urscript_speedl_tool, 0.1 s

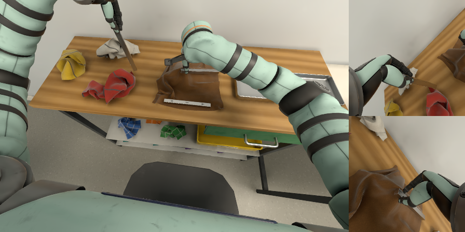R 33 399 399, 0 100 0, -7 0 100, 6, tips 10 22 105, 14 44 106, 5 38 53. L -172 246 407, 0 100 0, -12 0 -99, 2, tips 12 -33 104, 17 -45 104, 3 -51 105. Base. Head 8 55. Camera 1313, -2 90 43, 100 2 0

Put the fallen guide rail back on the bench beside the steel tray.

speedl(in_tool([-0.029, 0.000, -0.071, 0.00, 0.00, 0.00]), a=5) # right
rq_move(255) # right
set_thumb([0.000, 0.000, 0.000]) # right
set_index([0.000, 0.000, 0.000]) # right
set_middle([0.000, 0.000, 0.000]) # right
speedl(in_tool([0.000, 0.000, 0.000, 0.00, 0.00, 0.00]), a=5) # left
rq_move(255) # left
set_thumb([0.000, 0.000, 0.000]) # left
set_index([0.000, 0.000, 0.000]) # left
set_middle([0.000, 0.000, 0.000]) # left
set_base([0.000, 0.000, 0.00])
set_head([0.00, 0.00])
